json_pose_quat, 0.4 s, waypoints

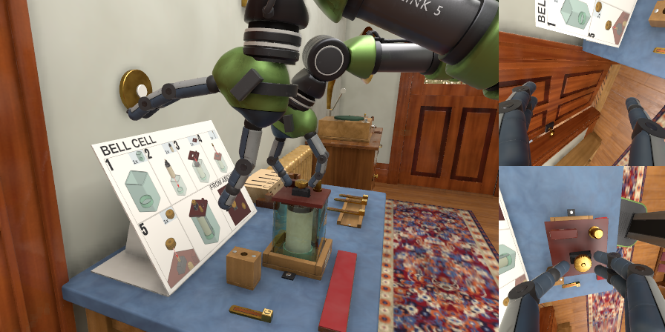R 566 133 188, -16 -5 -99, -95 -28 17, 35, tips 0 -27 145, 12 25 146, -12 25 146. L 563 435 291, 65 29 -71, -64 -29 -71, 126, tips 0 75 145, 12 -74 147, -12 -74 147. Base. Camera 273 690 378, 58 -77 -26, -79 -61 1
{"right": {"position": [0.566, 0.133, 0.188], "rotation": [0.068, 0.798, -0.597, -0.051], "gripper": 0.035, "thumb": [0.000, -0.027, 0.145], "index": [0.012, 0.025, 0.146], "middle": [-0.012, 0.025, 0.146]}, "left": {"position": [0.563, 0.435, 0.291], "rotation": [0.321, -0.776, 0.501, -0.209], "gripper": 0.126, "thumb": [0.000, 0.075, 0.145], "index": [0.012, -0.074, 0.147], "middle": [-0.012, -0.074, 0.147]}, "base": [0.000, 0.000, 0.000]}

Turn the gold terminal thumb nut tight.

{"right": {"position": [0.566, 0.134, 0.188], "rotation": [0.068, 0.790, -0.607, -0.052], "gripper": 0.004, "thumb": [0.000, -0.014, 0.145], "index": [0.012, 0.013, 0.146], "middle": [-0.012, 0.013, 0.146]}, "left": {"position": [0.563, 0.434, 0.291], "rotation": [0.320, -0.776, 0.501, -0.209]}}
